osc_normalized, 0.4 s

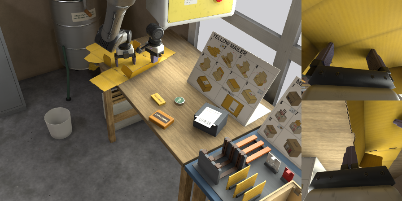R 343 5 81, -1 -1 -100, 92 39 -1, 0. L 470 136 15, 0 0 -100, -12 -99 0, 90. Base. Camera -1038 558 1059, 71 -27 -65, -35 -93 1

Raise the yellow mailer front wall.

[-0.031, -0.013, 0.019, 0.005, 0.003, 0.003, -0.06, 0.000, 0.000, 0.000, 0.000, 0.000, 0.000, -0.92, 0.000, 0.000, 0.000]
